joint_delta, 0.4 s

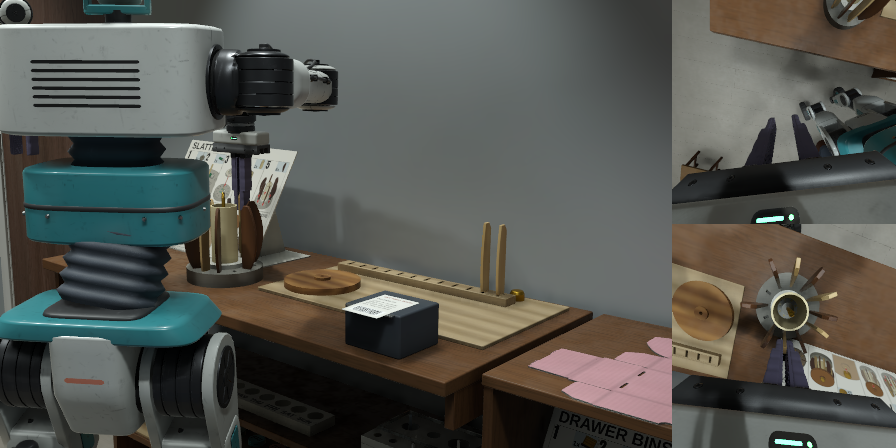R joints 87 9 -90 56 87 -88 -107, 578 -66 158, 0 0 -100, 43 90 0, 5. L joints 113 76 -87 132 112 -105 44, 300 300 308, 0 0 -100, -26 -97 0, 30. Torso joints 402. Base. Camera -1257 -539 482, 97 14 -19, 14 -99 0

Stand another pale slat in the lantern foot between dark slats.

R484498496495490514498495 B500500500
